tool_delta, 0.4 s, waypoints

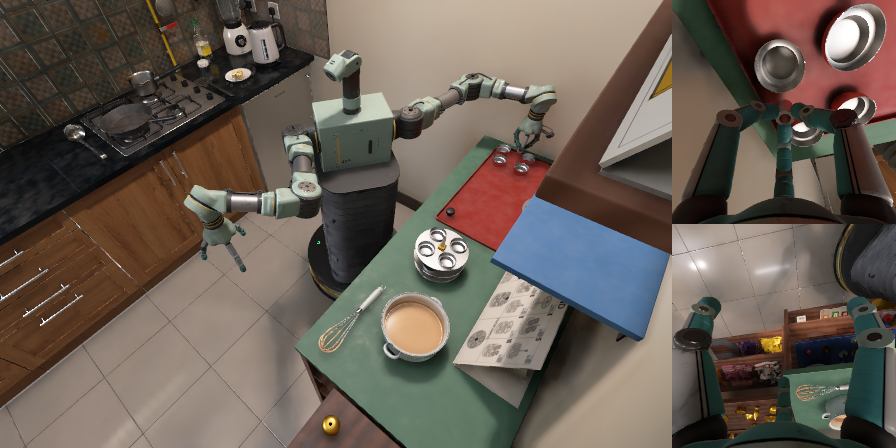R -396 880 625, 0 100 0, 99 0 17, 142, tips 0 -82 147, 71 41 147, -71 41 147. L 757 1001 1220, 0 100 0, -51 0 -86, 16, tips 0 17 145, 13 -7 144, -14 -7 144. Base. Camera 1069, -5 77 63, 100 6 0

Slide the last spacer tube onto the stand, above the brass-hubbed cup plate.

R500500500 L483600454500500507485t500482490i478512484m522512484 B500500500
